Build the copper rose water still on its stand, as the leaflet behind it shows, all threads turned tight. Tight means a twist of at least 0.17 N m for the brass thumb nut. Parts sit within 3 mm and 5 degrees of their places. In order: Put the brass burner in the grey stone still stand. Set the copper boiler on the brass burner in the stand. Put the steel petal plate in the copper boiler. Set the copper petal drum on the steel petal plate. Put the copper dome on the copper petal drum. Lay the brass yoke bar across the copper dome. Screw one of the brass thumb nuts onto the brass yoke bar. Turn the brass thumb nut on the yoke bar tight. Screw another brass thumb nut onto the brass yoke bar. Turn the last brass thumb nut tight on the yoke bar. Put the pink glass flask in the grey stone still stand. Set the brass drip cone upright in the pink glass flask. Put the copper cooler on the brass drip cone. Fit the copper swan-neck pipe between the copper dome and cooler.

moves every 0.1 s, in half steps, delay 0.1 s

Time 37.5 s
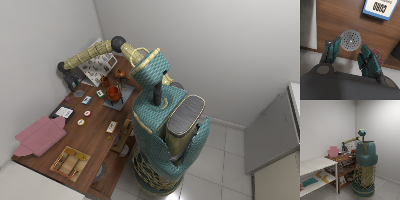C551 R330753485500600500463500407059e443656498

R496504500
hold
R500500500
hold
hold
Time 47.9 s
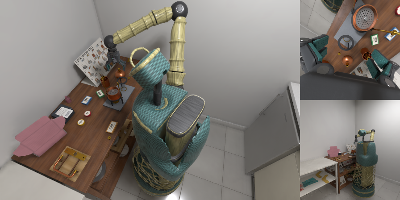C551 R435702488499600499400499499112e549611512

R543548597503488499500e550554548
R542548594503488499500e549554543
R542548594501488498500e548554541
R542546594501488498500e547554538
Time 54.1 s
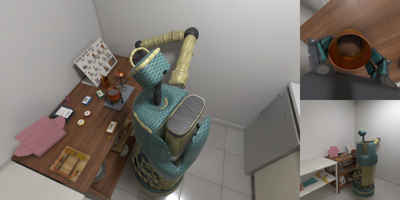C551 R474763574500600500408500462097e582664541

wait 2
R499470497500496500500
R497440497500494500500
R494412487500490500500e514480486
R489400474501486498500e512476486
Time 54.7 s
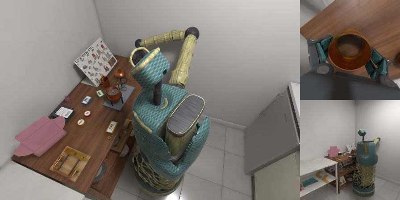C551 R474758574500600500409500459097e583662540

R479404455501482498500e501468486
R471414437500478500500
R465432421500478500500
R462448412498478499500e476460490
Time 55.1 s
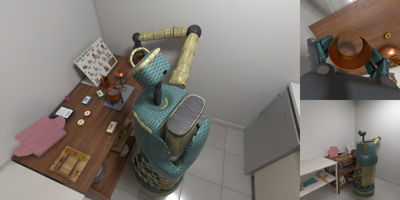C551 R470738565500600500415500448097e584656536

R459464404498478499500e468464494
R456474400498476499500e464462494
R455476398500476500500e458460492
R453476397500478500500e454460492
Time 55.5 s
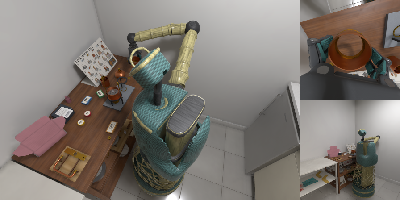C551 R461730545500600500425500434097e578647534

R453476397497478501500e450458491
R454478400497478501500e449458488
R456478400497478501500e445458487
R456478400499478502500e441460485
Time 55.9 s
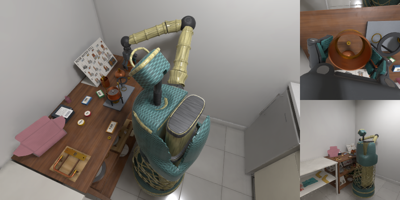C551 R450724521500600501438501421097e564635531

R455476398500478500500e438458484
R455478398498478499500e435460480
R455478398497478501500e434460478
R456478400497478501500e432462477
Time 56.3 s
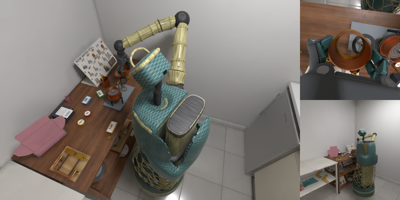C551 R442720502501600501450501413097e554628528

R456476400497476501500e428464475
R455478398498476499500e427466473
R455480398500478500500e425468468
R454482400499478502500e425472468
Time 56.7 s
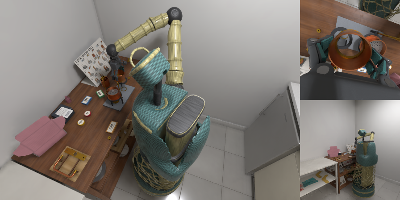C551 R432715481501600501466501406097e538619522

R458496406497478501500e423478471
R463518416497478501500e421488477
R475534445497482501500
R489540474497490501500
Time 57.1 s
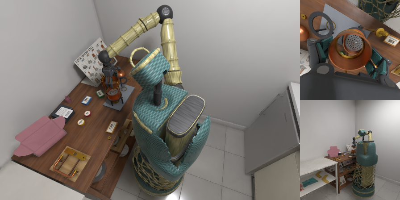C551 R423715461500600501481501402097e521614515

R497532492497496501500
R499522497500498500500
R499512497500498500500
R499506497
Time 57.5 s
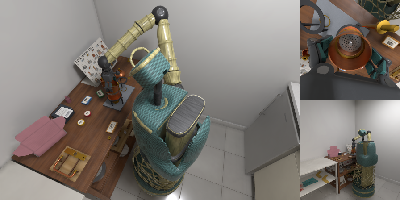C551 R422722458500600500487500401097e515615515

hold
hold
hold
hold
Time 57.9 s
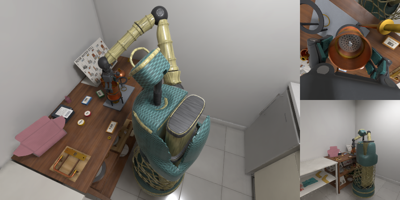C551 R422723458500600500487500401097e515615515

hold
R502498501
hold
hold
hold
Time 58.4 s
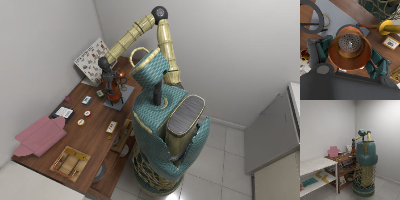C551 R422723458500600500487500401097e515615515

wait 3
R498506499
R496512499
R496514499e490508504
R498512499
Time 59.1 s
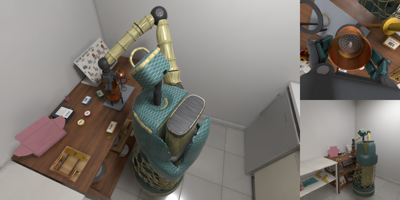C551 R421725458500600500487500401097e514616515

R502514501
R501516498
R499510497
hold
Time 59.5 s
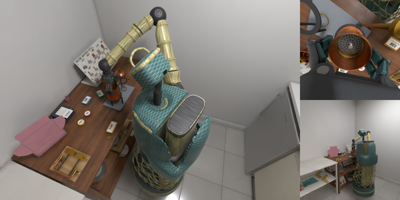C551 R422727458500600500487500401097e513617516

R500504500
hold
R500504500500500500515
hold
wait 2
